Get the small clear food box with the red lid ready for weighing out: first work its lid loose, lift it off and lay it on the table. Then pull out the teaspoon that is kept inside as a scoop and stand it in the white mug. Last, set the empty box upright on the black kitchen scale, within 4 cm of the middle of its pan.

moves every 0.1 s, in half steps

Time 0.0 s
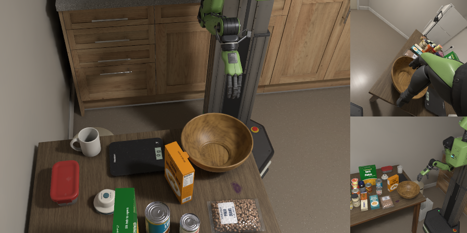C547 R563756532499600500514500401096t515488623i521606624m504606625r487607622e545737621

hold
Rt500499499i500502499
Rt500492497i500509496m500505498r500503499
Rt498485492i500516491m500514492r500510495
Rt499480487i500524484m500517488r500514491
Rt500483487i500518486m500516488r500520485
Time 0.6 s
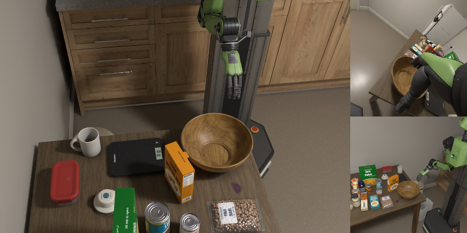C547 R563756532499600500514500401096t514474617i521619618m504618619r487615617e545737621

Rt499490490i500511490m500512490
Rt501495495i500504495m500508494r500510491
hold
Rt501500500i500498500m500499500r500499501
R494500491500502502500t500508507i500487510m500489509r500490509
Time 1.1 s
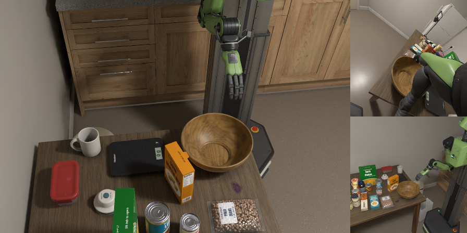C547 R563756532499600500514500401096t515464607i521629608m504630609r487630605e545737621

R480502476503506503500t500512509m500487510r500489510
R462500454504512507500t500512509r500489508
R445496436502516510500
R432490426501522512500t500505502i500495502m500498500
R423482424501526514500t500494496i500499500m500499500
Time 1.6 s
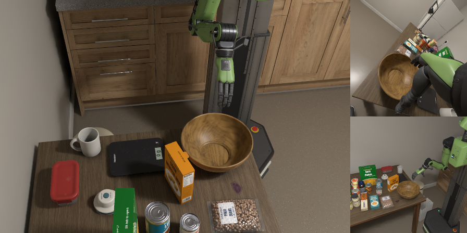C547 R552755520493600503502503400096t515477617i521616618m504617619r487617615e533738605

R420472427500526515500t500497498m500500501
R419466432497528513500t500499500
R418460438497530513500i500501500
R417456440497530513500t500506503i500499500m500498500
R416452445495530512500t501518506i500490504m500493501
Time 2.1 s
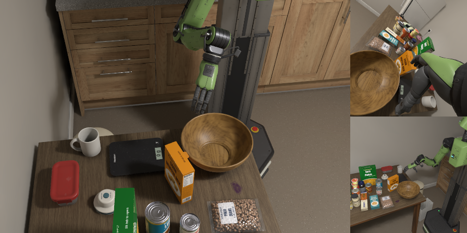C547 R531746502482598505476501403096t515477617i521616618m504617620r487617615e517733582

R415448449495532512500t500501500i500500501m500500499
R414446454494532510500i500503500m500502500
R415444455494532510500
R414444460492534508500i500502499
R412442462492534508500
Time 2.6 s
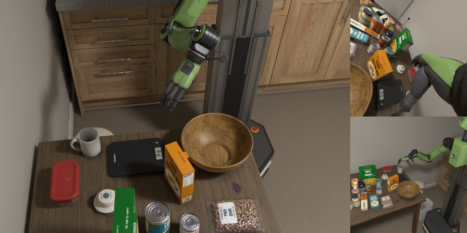C547 R509732489476597506448493415096t515478617i521616619m504617619r487617615e506722567

R411442465491534506500t500499500
R411442465491532506500
R409444465491532504500
R409446467488530503500
R407446468488530501500
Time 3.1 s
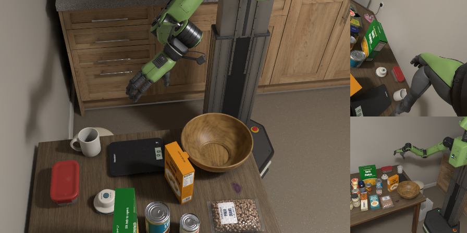C547 R485717479474596506426484435096t515478617i521616618m504617619r487617615e498709556

R406446470487528499500
R406446472485528500500
R407446474483526498500
R407444476481524499500
R408442480481522497500
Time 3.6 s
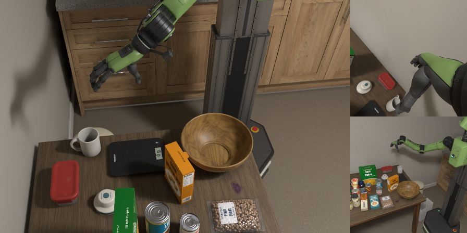C547 R460703471477597499412479458096t515478617i521616618m504617620r487617615e493695548

R409440482480520495500
R410440486478520495500
R408438488476518494500
R409436492473518492500
R410436496471516493500
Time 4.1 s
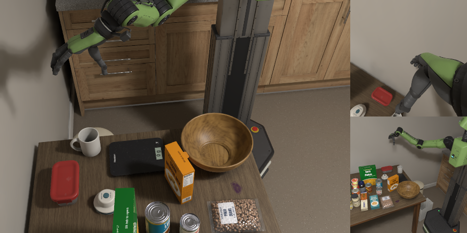C547 R436687467483597483404480479096t515478617i521616618m504617620r487617615e489680542

R412434502469514493500
R415434505469514491500
R419436508467512490500
R434448508471510491500
R452464508478508493500
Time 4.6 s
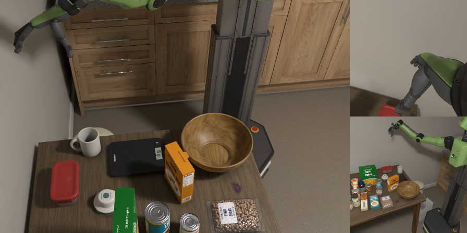C547 R415671467489591459401486496096t515478617i521616618m504617620r487617615e487663541

R472478505487504497500
hold
hold
hold
hold
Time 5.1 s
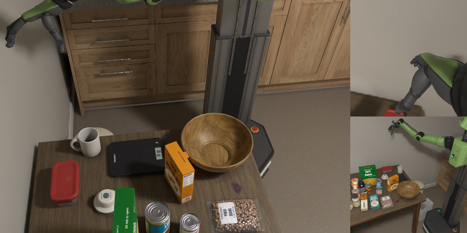C547 R411668468489588454401487498096t515478617i521616618m504617620r487617615e486660541

hold
R502498500
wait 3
R502502500
R500510500e500512500
R500520500e500522500
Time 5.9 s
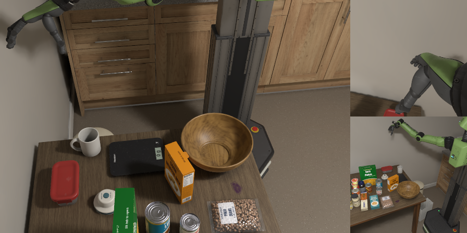C547 R411670468489588454401487498096t515478617i521616618m504617620r487617615e486661541

R500530500e500534500
R500538500e500540500
R500546500e500546500
R502554500e500550500
R502552501e500550500
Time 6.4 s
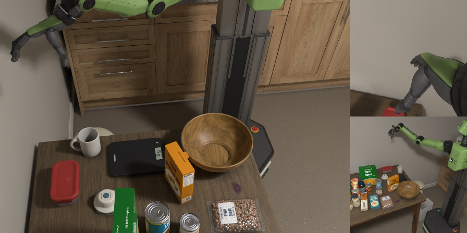C547 R411682467489588455401487498096t515478617i521616618m504617620r487617615e486672541

R502548501498500500500e500548500
R500542502e500546500
R500546502e500546500
R500546502e500546500
R502546501e500546500
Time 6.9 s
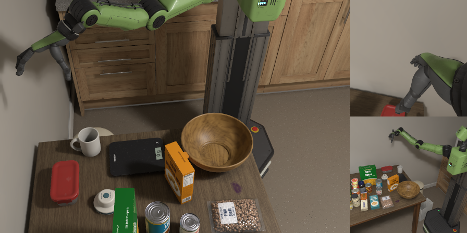C547 R411694467489588454401487499096t515478617i521616618m504617620r487617615e486684541

R502544501e500546500
R502546501e500546500
R502548501e500546500
R502548501e500546500
R502546501e500546500
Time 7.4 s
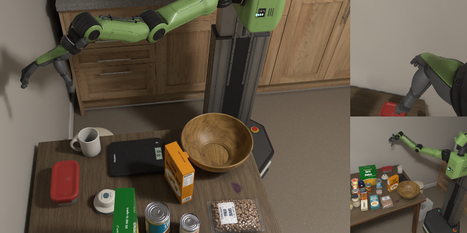C547 R411707467489588454401487499096t515478617i521616618m504617620r487617615e486697541

R500546502e500546500
R500546502e500546500
R500546502e500546500
R502546501e500546500
R502546501e500546500
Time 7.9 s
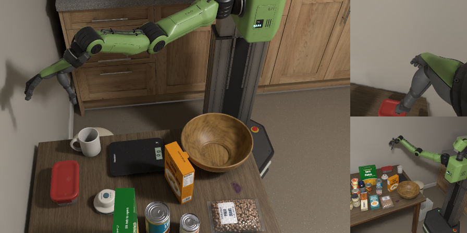C547 R411718467489588454401487499096t515478617i521616618m504617620r487617615e486709541

R502544501e500546500
R502538501e500542500
R500528502e500534500
R500516502e500520500
hold
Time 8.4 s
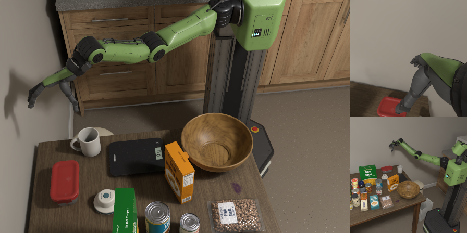C547 R411727468489588454401487498096t515478617i521616618m504617620r487617615e486719541

hold
hold
hold
hold
R502506500
R502516500e500514500
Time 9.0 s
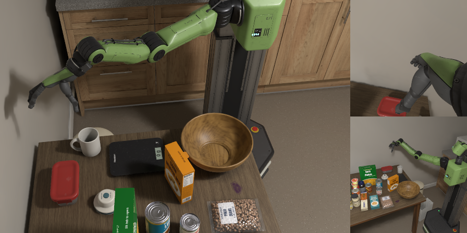C547 R411727468489588454401487498096t515478617i521616618m504617620r487617615e486719541

R500526500e500526500
R500534500e500536500
R500540500e500542500
R502550500e500548500
R502558500e500550500
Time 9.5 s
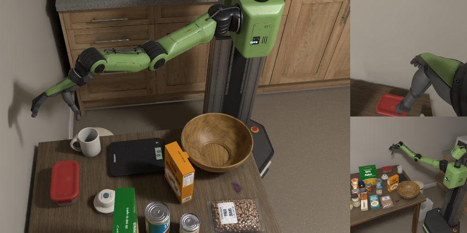C547 R411738467489588454401487498096t515478617i521616618m504617620r487617615e486729541

R500556500e500550500
R500550502e500548500
R501544504e500546500
R502544501e500546500
R502548501e500546500
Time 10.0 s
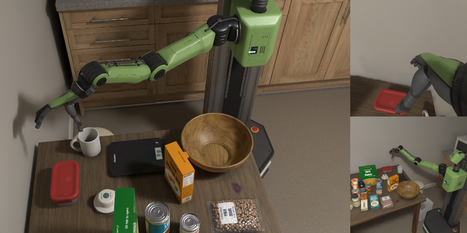C547 R411750467489588454401487499096t515478617i521616618m504617620r487617615e486742541

R502548501e500546500
R500546502e500546500
R500544502e500546500
R502546501e500546500
R502548501e500546500
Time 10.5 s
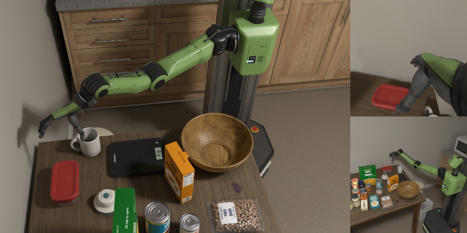C547 R411764467489588454401487499096t515478617i521616618m504617620r487617615e486755541

R502546501e500546500
R500546502e500546500
R500548502e500546500
R500548502e500546500
R502548500e500546500
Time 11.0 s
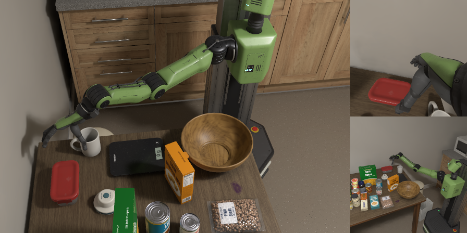C547 R411777467489588454401487499096t515478617i521616618m504617620r487617615e486767541

R502544501e500546500
R502540501e500544500
R500532502e500540500
R500522502e500526500
hold
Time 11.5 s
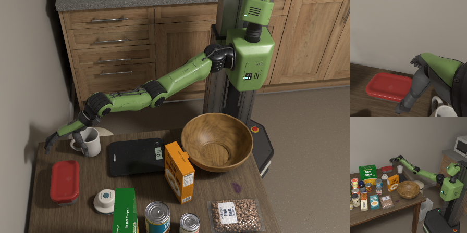C547 R411785468489588454401487498096t515478617i521616618m504617620r487617615e486778541

R502502500
hold
hold
hold
R500504498
R497518495503496503500
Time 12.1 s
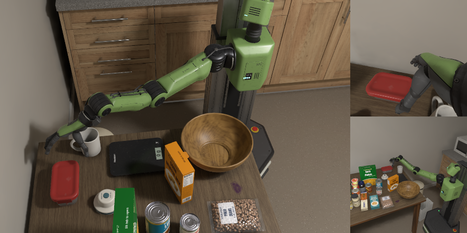C547 R411786467489588454401487498096t515478617i521616618m504617620r487617615e486778541

R491536490508494508500
R488556484511490512500
R485568481510486514500
R486564479505488513500
R489554480500492508500
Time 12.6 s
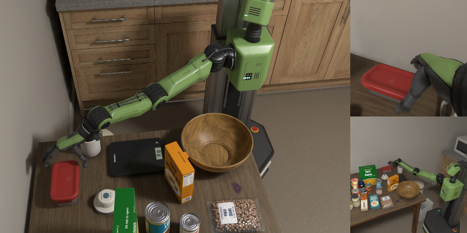C547 R408800463484590459403478488096t515478617i521616618m504617620r487617615e487782540

R492540484497494503500
R495528487496496501500
R498514492
hold
R500500500
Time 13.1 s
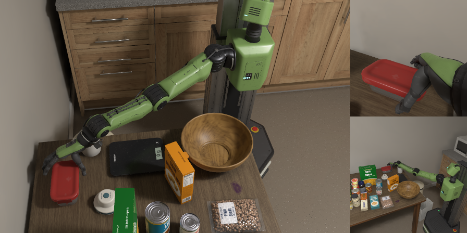C547 R407806461484589457404476485096t515478617i521616618m504617620r487617615e488781539

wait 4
R498500500
hold
hold
hold
Rt500508505i500490506m500491505r500493505
Rt500512506i500486507m500487506r500489506
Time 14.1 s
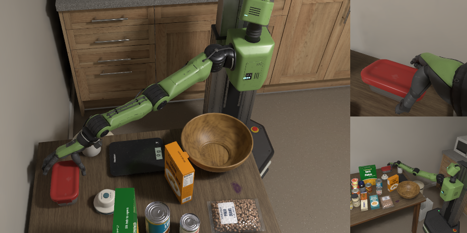C547 R406806461484589457404476485096t515478618i521615619m504615620r487616616e488781539

Rt500507504i500485506m500487505r500489506
Rt500495497i500485503m500488502r500488503
Ri500499500m500488500r500490501
R502502500i500502499m500488500r500488500
Rt500510504i500502500m500503500r500497500
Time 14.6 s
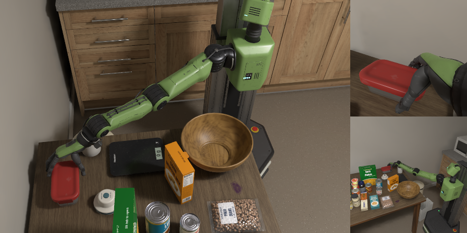C547 R406806461484589457404476486096t515478618i521603625m504596625r488598622e488781539

Rt500516506i500495502m500504501
Rt500520507i499491503m500503501
Rt500512503i499490502m500498500
R500502500500500500500i499488503m500497500
hold
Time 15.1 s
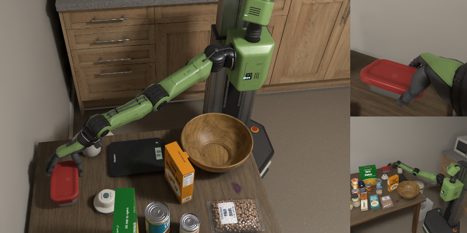C547 R407806461484589457404476486096t515490623i521603625m504600626r487598622e488781539

R500500500m500497500
Rt500505501
hold
R505500497498502499500
R512500489495504497500
R521502478488508495500
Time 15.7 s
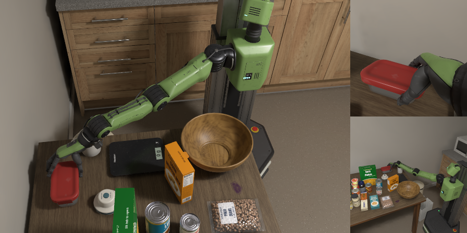C547 R407806460484588455404476488095t515491623i521603625m504600626r487598622e488783539

R531502469482512492500t499504501i500488503
R537502468479514491500
R537502466475512492500
R533502469474510494500
R530504472474510494500
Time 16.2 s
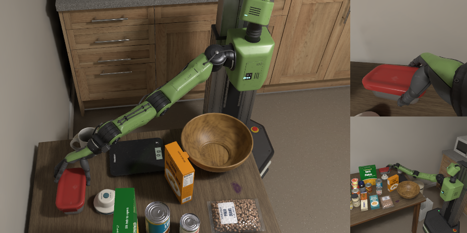C547 R416806452483578440402481502096t514490623i522603625m504600625r487598622e490791539

R523504478478508495500
R516504483483504496500
R510504489489502499500
Rt502505502i497489503m501496501
R501502496500500498500
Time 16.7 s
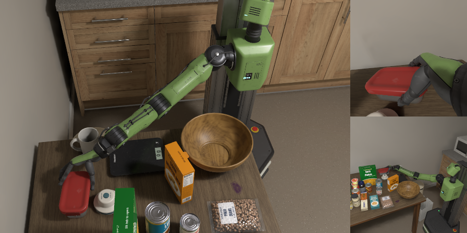C547 R420806448482570431402483509096t513490623i523603625m504600625r487598622e490797541

hold
Ri497491502
hold
Rt501504501i499495501m500498500
Rt500501500i500500501m500500499
Rt500499500i500501500m500502500r500502500
Rt500497499i500503499m500503500r500503500
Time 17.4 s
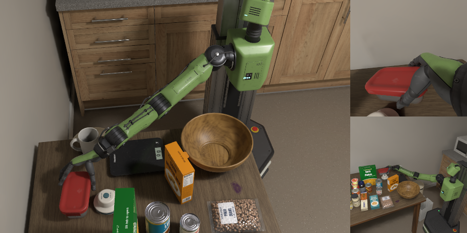C547 R420806448482570431402484509096t514485622i523604625m504601626r487599622e490796541

Rt500496499i500504499m500504501r500505500
Rt500495498i499508496m500508498r500512498
Rt501488493i498516490m500515493r500517493
Rt503488491i498516489m500514492r500515493
Rt499492492i499507495r500509494
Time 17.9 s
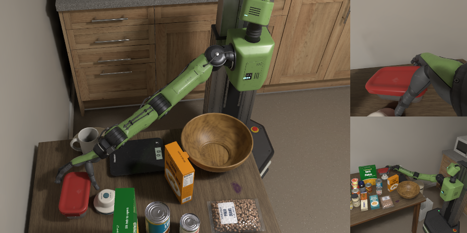C547 R420806448483570431402484509096t516471614i521621615m504617619r487617616e491796540

Rt498500499i500499500
Rt498503502
R500500500t500505503
Rt501503501
Rt501502501
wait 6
R501494504
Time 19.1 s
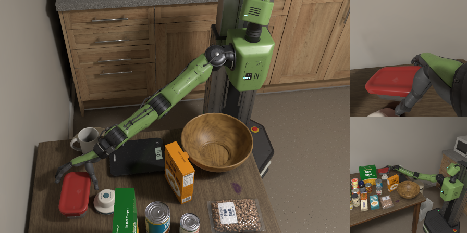C547 R420806448483570431402484509096t515476616i521618616m504619618r487619614e490796540

R502484510500502502500
R506472517502504501500
R508464523503506503500
R508464523503506503500
R507472519502504501500
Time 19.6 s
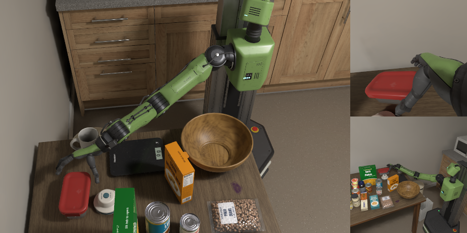C547 R421799452478571433402482512096t515476616i521618616m504619618r487619614e488797543

R505482511502504500500
R501492506
hold
hold
hold
R500494500
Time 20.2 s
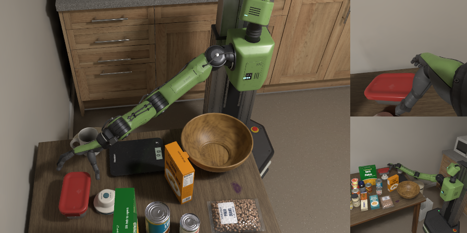C547 R422797454477572434403482514096t515476616i521618616m504619618r487619614e488796544

R500480500e500482500
R500464500e500466500
R502450500e500456500
R502448500e500454498
R502452500e500454500
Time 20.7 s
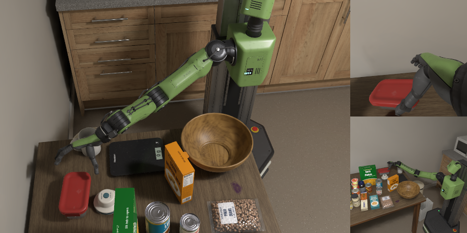C547 R422787454477571434403482514096t515476616i521618616m504619618r487619614e488788544

R500462500e500458502
R500476500e499470504
hold
hold
hold
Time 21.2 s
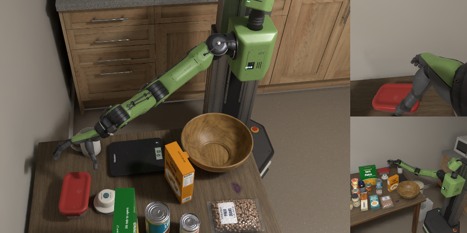C547 R422782454477572434403482514096t515476616i521618616m504619618r487619614e488781544

R500498500
hold
Ri499500501m500499500
Rt500502502i498497503m500483503r500491503
Rt503506504i496492505m500447492r500457502
Rt501510506i495489506m502432470r502428478
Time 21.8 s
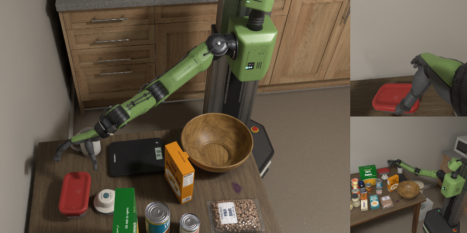C547 R422782454477572434403482514096t515477617i520617618m504609620r487614616e488781544

Rt503510505i496490505m502445456r502435457
Rt500507503m502475468r504463455
Rt499504501r502490474
Rm500498493
Rr500500494
